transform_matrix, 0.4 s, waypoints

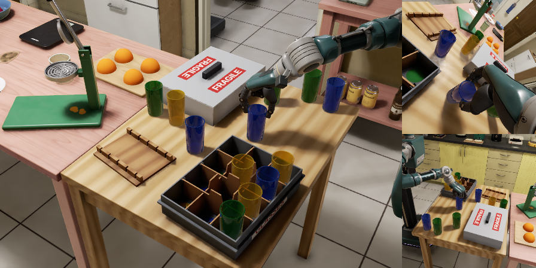R 495 -221 97, 0 0 -100, 100 1 0, 47, tips 15 14 124, 24 76 125, 6 76 125, -10 40 65, -21 40 59. Camera 130 726 832, 39 -67 -63, -87 -50 0
matrix: -0.010 1.000 -0.002 0.495 1.000 0.010 -0.003 -0.221 -0.003 -0.002 -1.000 0.097; gripper: 0.047; thumb: 0.015 0.014 0.124; index: 0.024 0.076 0.125; middle: 0.006 0.076 0.125; ring: -0.010 0.040 0.065; little: -0.021 0.040 0.059

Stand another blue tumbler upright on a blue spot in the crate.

matrix: 0.008 1.000 0.004 0.495 1.000 -0.008 -0.004 -0.214 -0.004 0.005 -1.000 0.134; gripper: 0.030; thumb: 0.016 0.029 0.122; index: 0.023 0.068 0.125; middle: 0.006 0.068 0.123; ring: -0.010 0.040 0.061; little: -0.020 0.041 0.055
